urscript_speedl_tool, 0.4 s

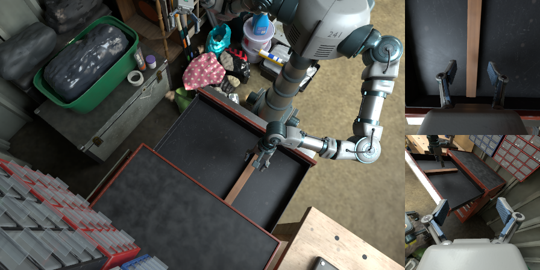R -61 870 755, 7 25 -96, -89 -43 -18, 96. L 228 1103 272, -19 94 -27, -82 0 58, 66. Base. Camera 2055, 1 94 34, 100 -1 0

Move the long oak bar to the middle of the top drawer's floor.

speedl(in_tool([0.000, 0.000, 0.000, 0.00, 0.00, 0.00]), a=5) # right
rq_move(0) # right
speedl(in_tool([0.002, 0.000, 0.039, 0.00, 0.00, 0.00]), a=5) # left
rq_move(80) # left
set_base([0.000, 0.000, 0.000])
